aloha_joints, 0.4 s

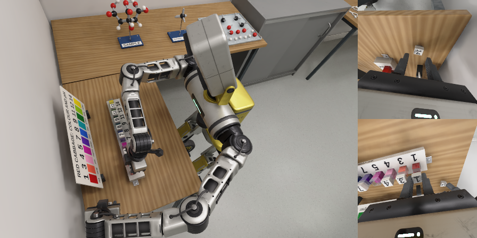R joints 102 -4 -95 82 -90 85 -94, 428 106 93, 21 0 -98, -1 100 0, 23. L joints 98 34 -112 56 -47 78 -90, 557 207 51, -11 -44 -89, 97 -24 0, 44. Torso joints 304. Base. Camera 461 401 950, -30 -45 -84, -92 38 13
[1.712, 0.599, -1.961, 0.985, -0.817, 1.355, -1.573, 0.40, 1.772, -0.077, -1.664, 1.423, -1.567, 1.476, -1.647, 0.21, 0.304, 0.000, 0.000, 0.000]

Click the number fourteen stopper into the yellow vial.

[1.658, 0.583, -1.957, 0.953, -0.823, 1.327, -1.602, 0.40, 1.729, -0.082, -1.700, 1.417, -1.602, 1.438, -1.643, 0.12, 0.304, 0.000, 0.000, 0.000]
